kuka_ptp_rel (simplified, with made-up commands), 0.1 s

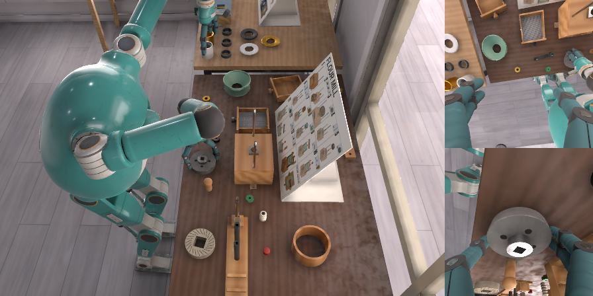R joints 124 16 -107 112 89 -75 92, 320 4 21, 17 -31 -94, 88 47 0, 92, tips 0 -55 146, 12 55 147, -12 54 147. L joints 106 100 -48 119 -58 111 -48, 348 321 346, 1 0 -100, -21 -98 0, 115, tips 0 67 146, 12 -65 147, -12 -65 147. Torso joints 429. Base. Camera 469 -874 1221, -5 62 -79, 100 3 -3

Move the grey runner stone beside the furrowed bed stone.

R: PTP_REL {A1 0.82, A2 0.79, A3 0.89, A4 0.81, A5 0.89, A6 -0.59, A7 -0.16}
R: GRIP(77.7)
L: PTP_REL {A1 0.03, A2 0.03, A3 0.02, A4 0.08, A5 0.05, A6 0.00, A7 0.06}
L: GRIP(114.9)
